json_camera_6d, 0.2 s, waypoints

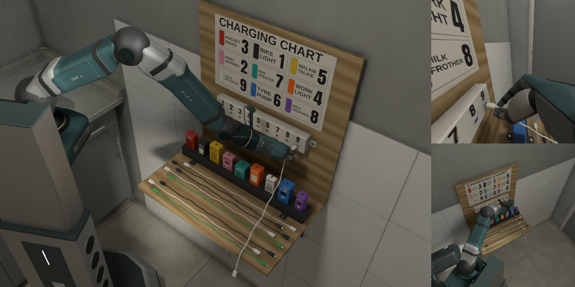R 232 26 1351, 59 17 79, 68 43 -59, 0, tips 15 37 124, 16 55 125, 7 43 74. Base. Camera 1989, 0 -74 -67
{"arm": {"position": [0.232, 0.026, 1.351], "rotation": [0.443, -0.886, -0.141, 0.677, 0.433, -0.595], "gripper": 0.000, "thumb": [0.015, 0.037, 0.124], "index": [0.016, 0.055, 0.125], "middle": [0.007, 0.043, 0.074]}, "base": [0.000, 0.000, 0.000]}

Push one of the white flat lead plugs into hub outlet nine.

{"arm": {"position": [0.233, 0.025, 1.351], "rotation": [0.442, -0.886, -0.141, 0.677, 0.433, -0.595], "gripper": 0.000, "thumb": [0.015, 0.039, 0.123], "index": [0.016, 0.052, 0.124], "middle": [0.006, 0.043, 0.074]}, "base": [0.000, 0.000, 0.000]}
